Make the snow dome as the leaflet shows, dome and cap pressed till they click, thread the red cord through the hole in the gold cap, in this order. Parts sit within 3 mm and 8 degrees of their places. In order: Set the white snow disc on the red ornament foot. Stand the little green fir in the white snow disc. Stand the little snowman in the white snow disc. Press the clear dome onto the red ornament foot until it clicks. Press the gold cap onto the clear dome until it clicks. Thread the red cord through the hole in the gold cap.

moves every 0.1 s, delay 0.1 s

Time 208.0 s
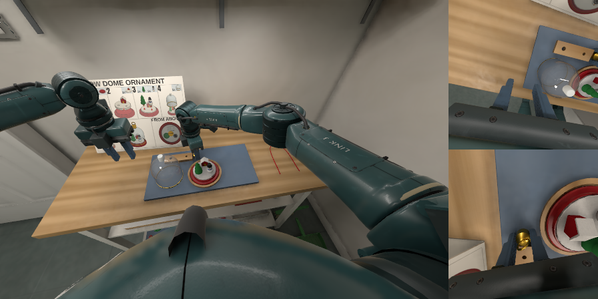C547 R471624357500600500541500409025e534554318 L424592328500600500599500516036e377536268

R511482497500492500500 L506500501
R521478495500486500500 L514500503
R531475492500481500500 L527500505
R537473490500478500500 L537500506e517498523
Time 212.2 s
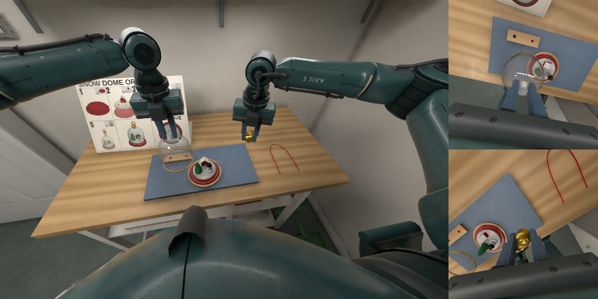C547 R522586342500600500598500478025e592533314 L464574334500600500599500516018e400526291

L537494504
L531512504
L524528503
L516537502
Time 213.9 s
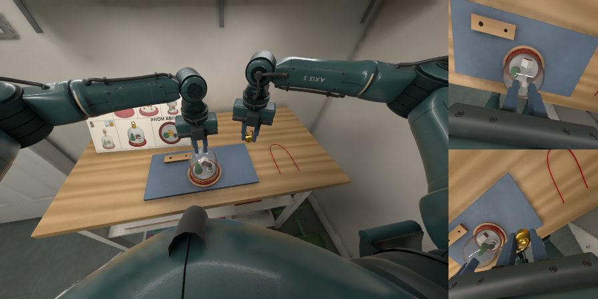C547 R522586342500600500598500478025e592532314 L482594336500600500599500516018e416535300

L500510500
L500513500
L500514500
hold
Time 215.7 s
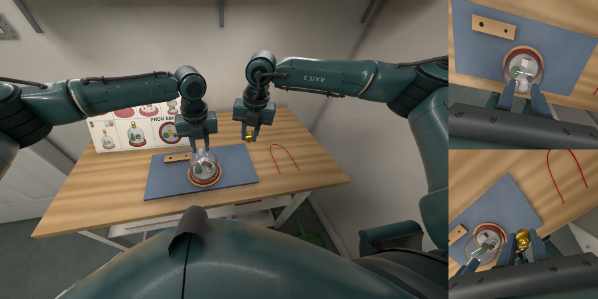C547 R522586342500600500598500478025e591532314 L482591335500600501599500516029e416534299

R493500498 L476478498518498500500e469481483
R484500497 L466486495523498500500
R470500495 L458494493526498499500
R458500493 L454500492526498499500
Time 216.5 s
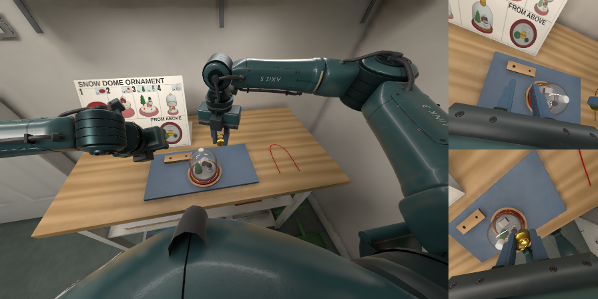C547 R496586337500600500598500478025e571532321 L450584330500577564598486517029e381532273

R467500494 L472499493512499500500
R480500496500500501500 L483498496506499500500
R491500498 L492499498
R497500500 L497500500
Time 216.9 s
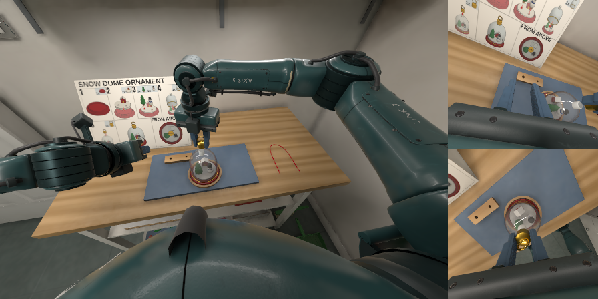C547 R483586335500600500598500478025e557532323 L439584328499566575597482516029e371536257

hold
hold
R500506500
R500512500
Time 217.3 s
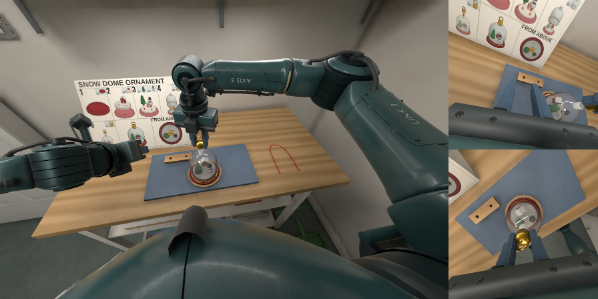C547 R483587335499600500598501478025e557532323 L439584328499566575597483516029e371537256

R500513500
R500512500
R500511499
R500512500
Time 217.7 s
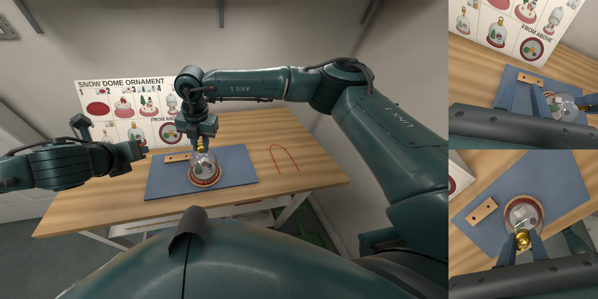C547 R483592335500600500598500478025e557535323 L439584328499566575597483516029e371537256

R500511500
R500510500
hold
hold
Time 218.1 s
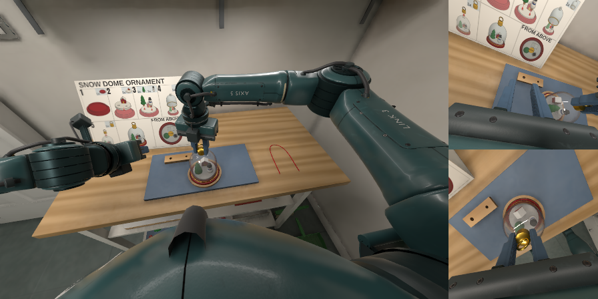C547 R482594335499600501598501478025e556536323 L438584328499566575597483516029e371537256

R500507501
R501505501
R501502500
R500500500500500500511
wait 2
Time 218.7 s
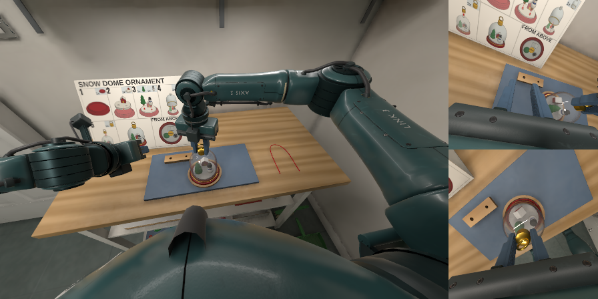C547 R482594335500600500598500478031e556536323 L439584328499566575597483516029e371537256

hold
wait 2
R500493501
R500484501
R500474500
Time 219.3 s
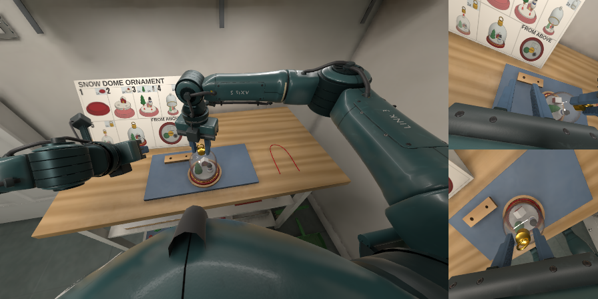C547 R483593335500600500598500478036e556535323 L439584328499566575597483516029e371537256

R501468500
R507472501500499500500
R515482502500498500500
R528497505500496500500
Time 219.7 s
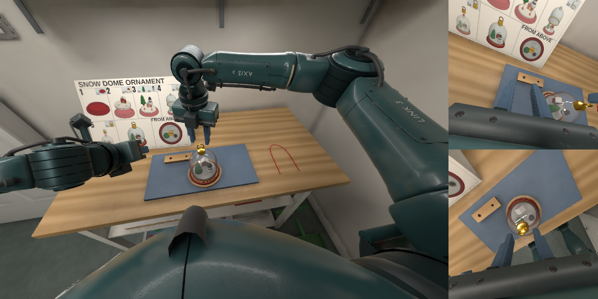C547 R484581335499600500598501479036e558530322 L439584328499566575597483516029e371537256

R539509507500495499500
R546517507500494499500e542507494
R548521507500494500500e544508491
R548523508500494500500
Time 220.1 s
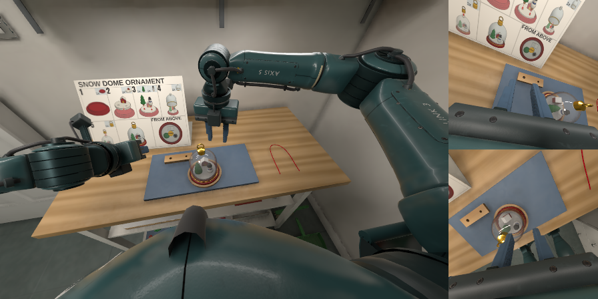C547 R499583338500600501599500486036e572531321 L439584328499566575597483516029e371536256

R548525508500494499486
R548526507500493499500
R547526507500493499500
R546528507500494499500
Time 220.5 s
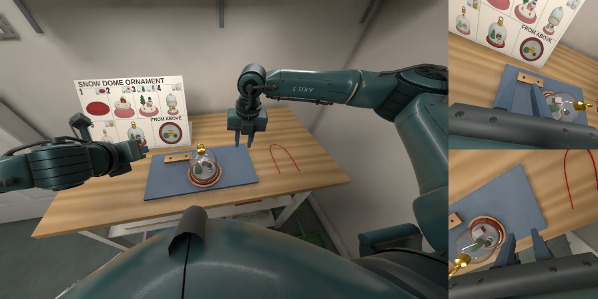C547 R520594341500600501600500496025e590536315 L439584328499566575597483516029e371536256

R545528507500494500500
R545529508500494500500
R545529507500494499500
R541529506500495499500
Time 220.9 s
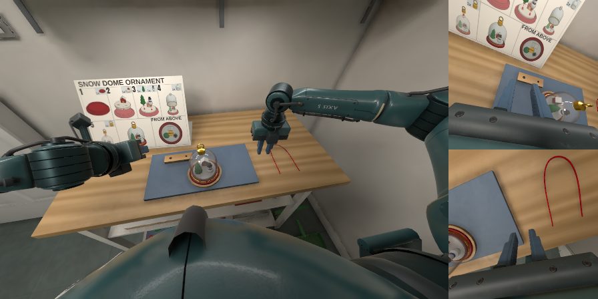C547 R540606344499600500600501505022e604541306 L439584328499566575597483516029e371536256

R536527506500495499500
R525521504500496500500
R514514502500498500500
R506507501
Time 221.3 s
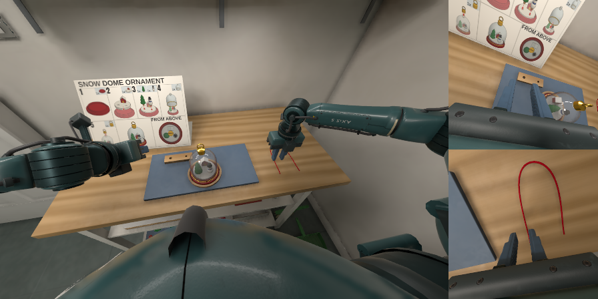C547 R555617346500600500599500513022e611545299 L438584328499566575597483516029e371536256

hold
hold
hold
R499505500
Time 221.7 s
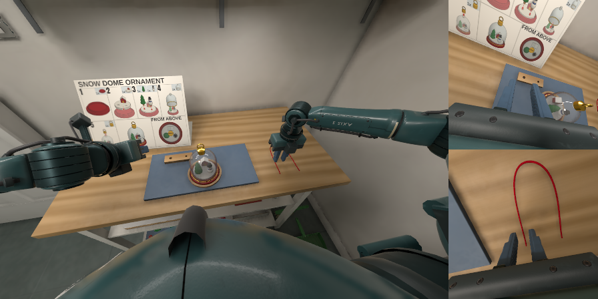C547 R557619346500600500599500513022e612546299 L439584328499566575597483516029e371536256

R499511500
R499517500e497502503
R499519500
R499515500
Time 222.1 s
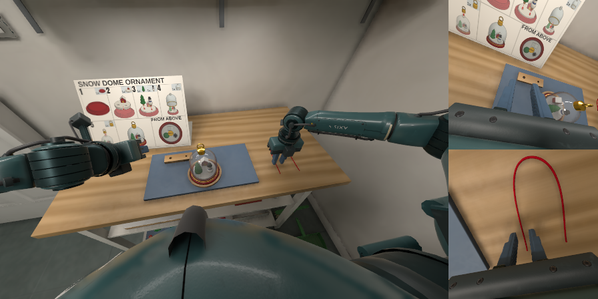C547 R556624346500600500599500513022e611546300 L439583328499566575597483516029e371536256

R500509500
R500504500
R500503500
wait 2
R500503500500500500478
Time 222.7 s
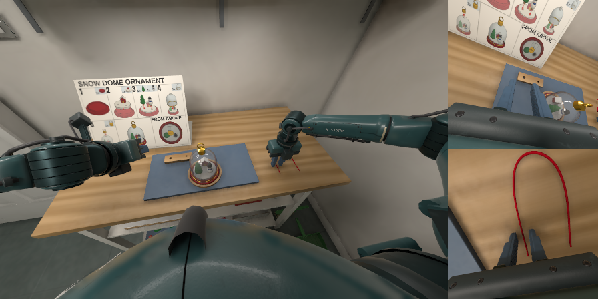C547 R556627346500600500599500513022e610548301 L439583328499566575597483516029e371536256

hold
hold
hold
hold
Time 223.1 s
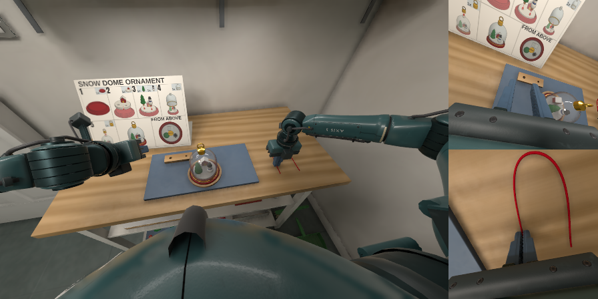C547 R556627346500600500599500513002e610548301 L439583328499566575597483516029e371536256

hold
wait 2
R501497500 L507500501
R500491500 L515500503
R491484501499499501500 L525500505
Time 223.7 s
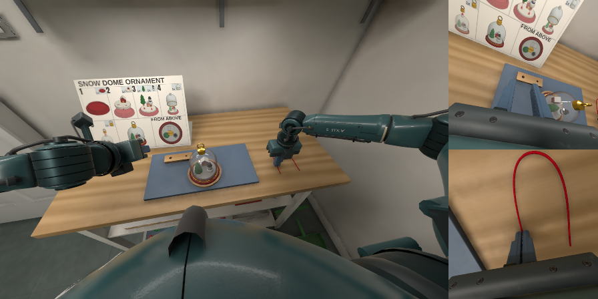C547 R556626346500600500599500513001e610548300 L441583328499566575597483516029e371536257

R480481501496499501500 L531500506
R468479502494499502500 L528501505e520498533
R459478502492499503500 L519501504e515497522
R455478502492499503500 L509500502
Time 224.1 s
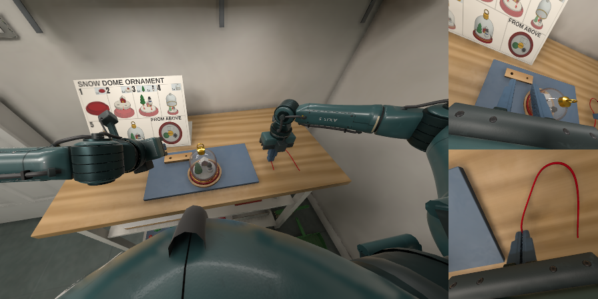C547 R546618347497600493599504514001e606546304 L452584330499566575597483516029e379536271

R454478502492499503500 L502500500
R453479503492499503500
R453480503492499503500
R453480503493498503500
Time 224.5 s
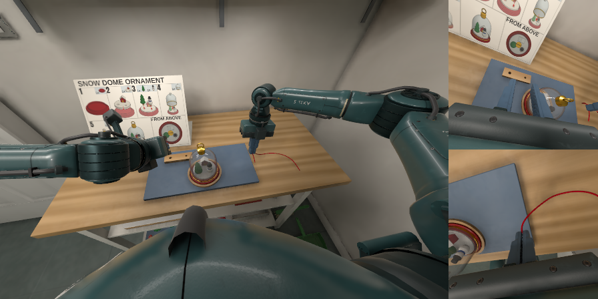C547 R526608348493598481598510515001e591544314 L453583330499566575597483516029e381536274

R453479502493498503500
R453480502493499502500
R453480503493499502500e455493509
R454481503493499502500e453493506
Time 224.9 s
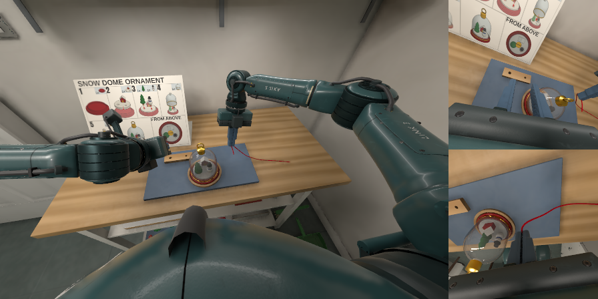C547 R505599349490595470598515516001e573543321 L453583330499566575597483516029e381536274

R455480503494499502500e450493504
R458482502495499502500
R463483502497500502500
R473488502498500501500
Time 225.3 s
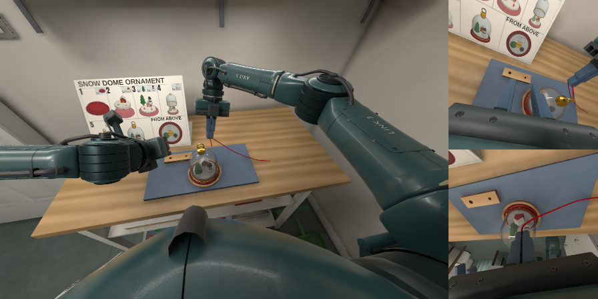C547 R486591351488592462597520516001e552541323 L453584330499566575597483516029e381536274

R484492502
R493497501
R498499500500500501500
hold
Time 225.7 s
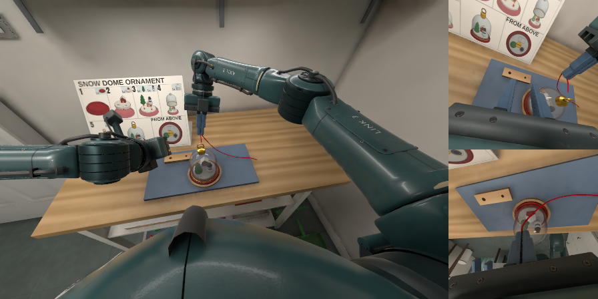C547 R480588351487591460597520516001e541539322 L453584330499566575597483516029e381536274

hold
hold
hold
hold
R499499496 L505500500501500500497
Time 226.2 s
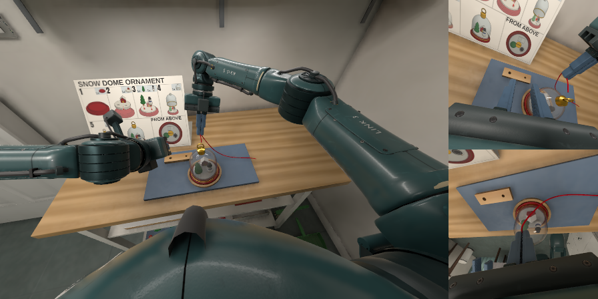C547 R480588351487591460596521516001e541539322 L453584330499566575597483516029e381536274

R499498491 L512500499
R500498489 L522500497500500500500
R500499488 L530500496
R501500487 L538499496e535499534
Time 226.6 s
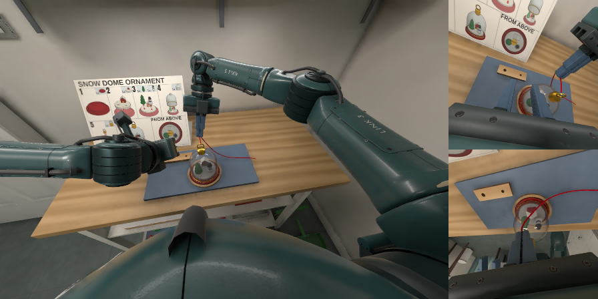C547 R480587347487591460596521516001e546539322 L462584329499566575597483516027e388537282

R502501487 L543499495e541501535
R503501488 L541500495e541502531
R503500488 L535500496e535503523
R502499489 L525500497e527501515
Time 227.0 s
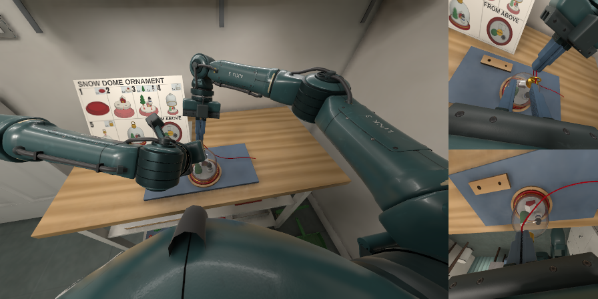C547 R480588342487591460597521516001e549541323 L478584327499566575597483516026e402538293

R502501491 L515501498
R501499495 L507498500
L502500499
hold
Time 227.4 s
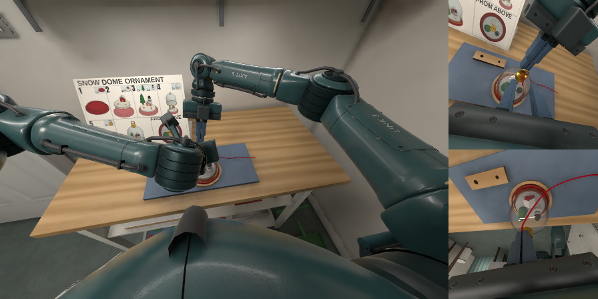C547 R481587339487591460597521516001e553539323 L484582326499566575597483516026e410537297

hold
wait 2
L500502503500500500494
L500505506
L499509509
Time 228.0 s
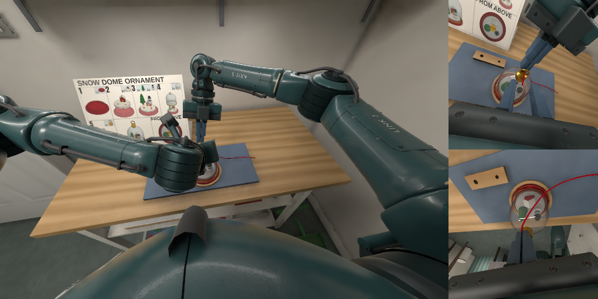C547 R481587339487591460597521516001e553539323 L483583327499566575597483516026e410537297

L499510511
L500509510
L500506507
L500503503
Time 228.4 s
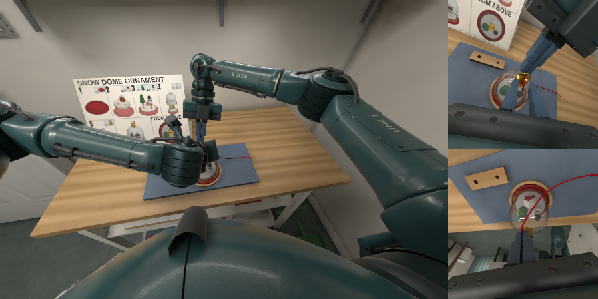C547 R481587339487591460597521516001e553539323 L483587331499566575597483516020e410540297

hold
hold
L500500500500500500480
hold
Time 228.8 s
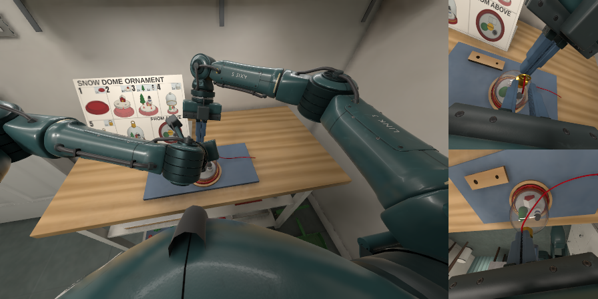C547 R481587339487591460597521516001e553539323 L483588332499566575597483516020e409540297

hold
hold
hold
hold
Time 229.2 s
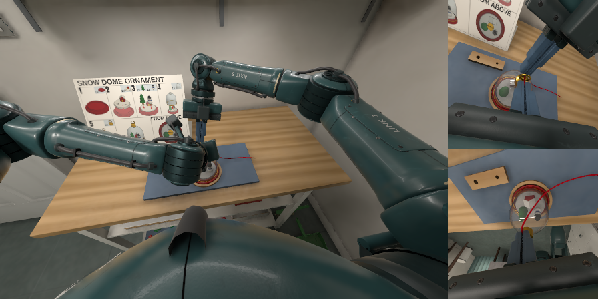C547 R481587339487591460597521516001e553539323 L483588332499566575597483516001e409540297

R500500500500500500517
hold
hold
hold
hold
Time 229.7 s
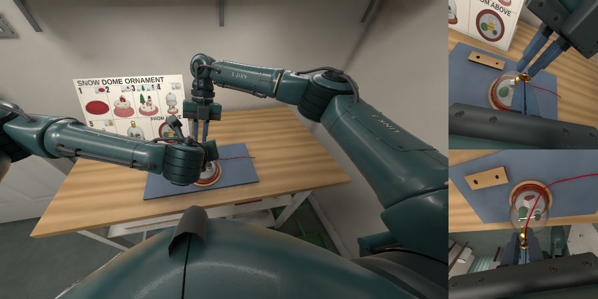C547 R481587339487591460597521516018e553539323 L483587332499566575597483516001e409540297

hold
R501497501 L500500496499501500500
R502492504 L500500489496501499500
R506485507501500500540 L499501478492501498500
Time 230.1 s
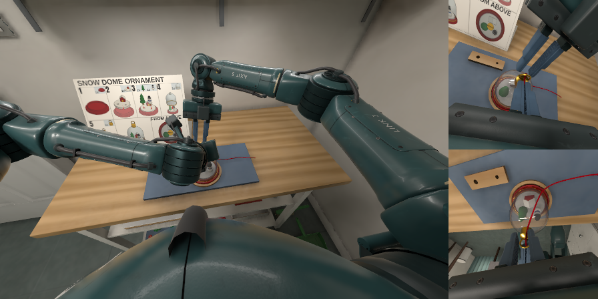C547 R481586339487591460597521516018e553539323 L483588331499566575597483516001e409540297

R511479510501500499540 L499503467489502498500e493499497
R522479510503500499540 L497510463486502498500e492501496
R535485508507501498500 L494521467484502498500e488509493
R545492505509501497500 L492532476484503499500e486515491
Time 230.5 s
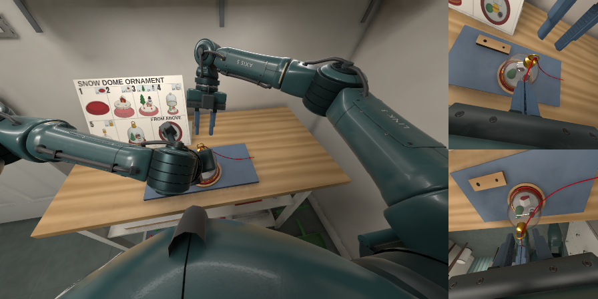C547 R489578343488592464597519517043e561534323 L482591317504579561597483516001e405542295

R548493504510501497500 L490540488487503499500e485518489
R551494503510501496500 L489544495488502499500
R552493503510501496500 L489543498489501500500
R552494503510501496500 L491537498491501500500
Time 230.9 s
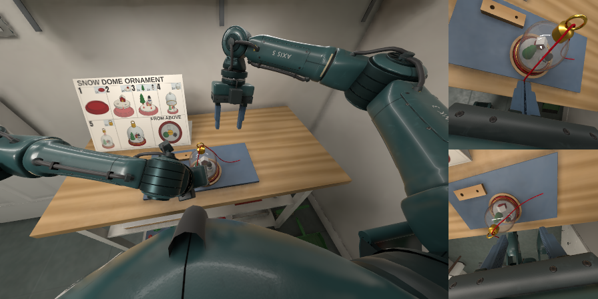C547 R508575344492597477598512517060e576531320 L478606312507589546597484516001e400548291

R552494504510501496500 L494526499493501500500
R549493504509501496500 L496514499496501500500
R545493503509501497500
R537495502507500497500e527497482 L499501500
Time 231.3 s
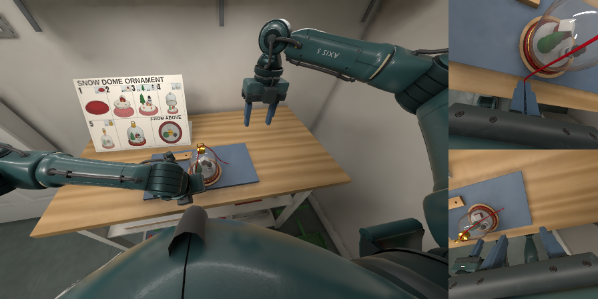C547 R530573345497600492599504517060e595529312 L475618311507593536598486516001e397553288

R525497501505500498500e517496487
R513499501
R505500501501500499500
hold
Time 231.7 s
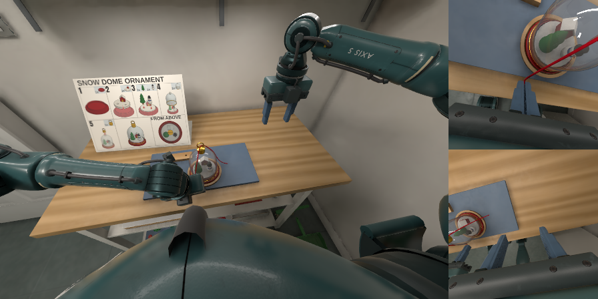C547 R542571346499600500599501517060e604528305 L475618311507593536598486516001e397553288

hold
L500500500500500500519
hold
hold
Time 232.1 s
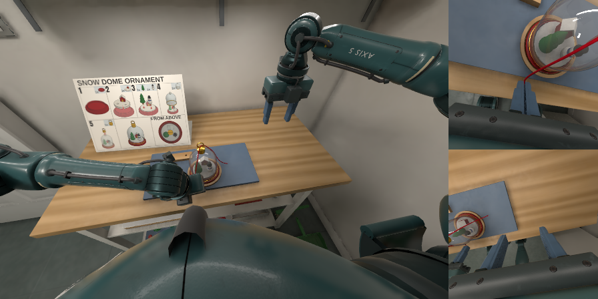C547 R542571346500600501599500517060e604528305 L475618311507593536598486516005e397553288

hold
L500499500
L500494499
L498486497e497489500
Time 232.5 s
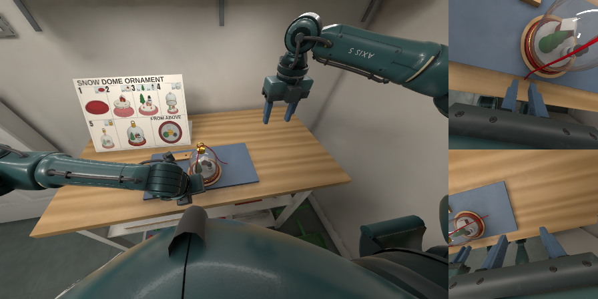C547 R542571346500600501599500516060e604528305 L475618311507593536598486516020e397553288

L494474495499500500500e491482497
L489464494498500500540e486476493
L479461496496500501500e479472486
L468462500494501502500
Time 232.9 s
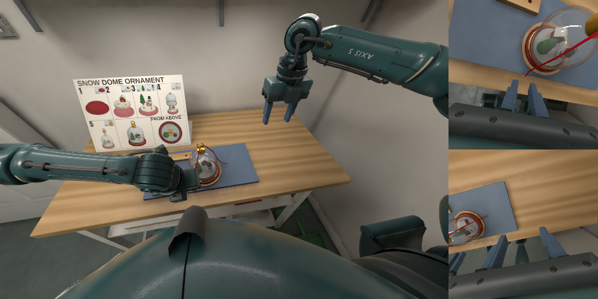C547 R542571346500600500599500517060e604528305 L471605309507594534598487516029e391543285

L461466504491501502500
L458470506490501502500
L457472507490500502500
L456472507490500502500
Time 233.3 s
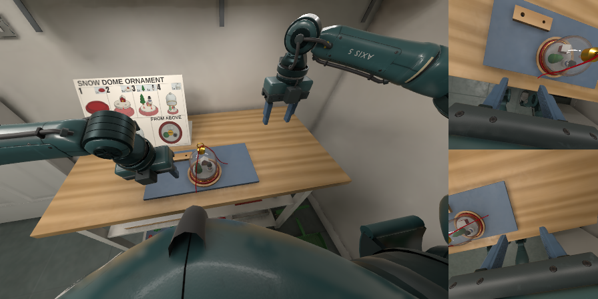C547 R542571346500600500599500517060e604528305 L457592311505597524598491516060e382536275

L456472507490501502500
L457472507490501502500
L459473507491500503500
L463477506492500502500
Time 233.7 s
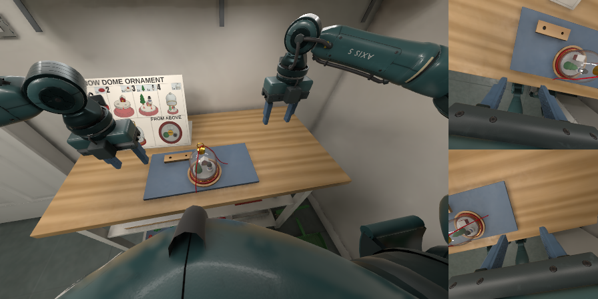C547 R542571346500600500599500517060e604528305 L438579314503600509599496516060e375532265

L473483504494500502500
L484489502e500492497
L493495501499500501500e500494498
hold
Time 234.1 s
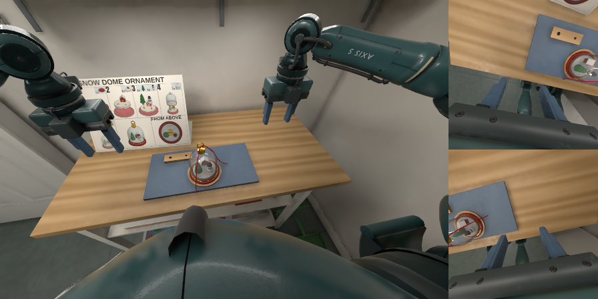C547 R542571346500600500599500516060e604528305 L426571316500600501599500516060e374529262

hold
L500501501
hold
hold
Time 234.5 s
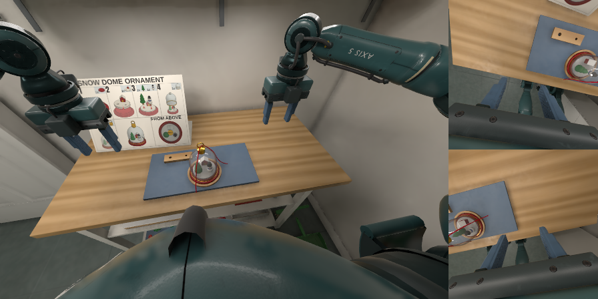C547 R542571346500600501599500516060e604528305 L425571316500600500599500516060e374529261

hold
hold
hold
hold
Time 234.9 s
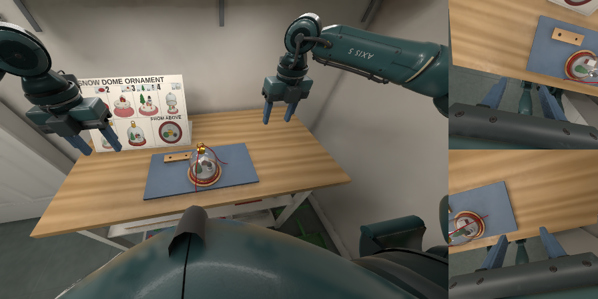C547 R542571346500600501599500517060e604528305 L425571316500600500599500517060e374529262

done
